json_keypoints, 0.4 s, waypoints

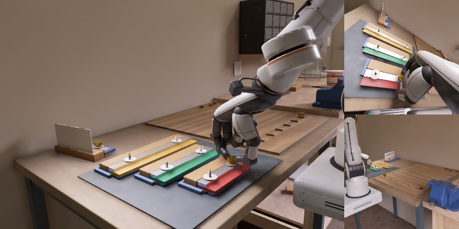R 302 291 35, 0 0 -100, 94 -35 0, 12, tips 23 42 154, 26 88 156, 9 63 99, -14 59 88, -30 57 79. Camera -38 858 317, 67 -71 -24, -73 -68 -4
{"arm": {"points": [302.0, 291.4, 154.9, 286.4, 297.0, 35.0, 316.8, 285.8, 34.9], "thumb": [23.3, 41.8, 154.1], "index": [25.6, 88.2, 155.9], "middle": [8.8, 62.8, 98.9], "ring": [-13.8, 59.1, 87.8], "little": [-30.3, 57.1, 79.3]}}

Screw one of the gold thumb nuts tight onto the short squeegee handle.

{"arm": {"points": [301.9, 291.3, 155.0, 289.8, 295.4, 35.0, 313.2, 286.8, 35.0], "thumb": [8.6, 47.4, 154.3], "index": [41.0, 82.7, 156.2], "middle": [8.7, 62.8, 98.5], "ring": [-13.8, 59.0, 87.0], "little": [-29.9, 57.1, 79.4]}}
